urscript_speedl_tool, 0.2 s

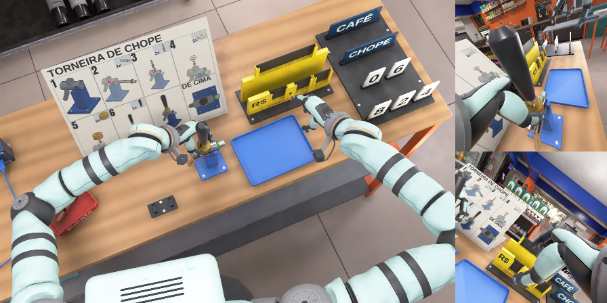R 175 1118 518, -34 91 24, -36 -36 86, 40, tips 12 3 104, 13 76 105, 5 36 62. L -59 1205 468, 41 89 -20, -41 -1 -91, 28, tips 14 -20 104, 18 -61 105, 3 -61 105. Base. Camera 2197, 0 94 35, 100 0 0

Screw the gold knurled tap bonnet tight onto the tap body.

speedl(in_tool([0.000, 0.000, 0.000, 0.00, 0.00, 0.00]), a=5) # right
rq_move(128) # right
set_thumb([0.000, 0.000, 0.000]) # right
set_index([0.000, 0.000, 0.000]) # right
set_middle([0.000, 0.000, 0.000]) # right
speedl(in_tool([-0.002, -0.005, -0.006, -0.96, 0.00, 1.88]), a=5) # left
rq_move(213) # left
set_thumb([0.000, 0.000, 0.000]) # left
set_index([0.000, 0.000, 0.000]) # left
set_middle([0.000, 0.000, 0.000]) # left
set_base([0.000, 0.000, 0.00])
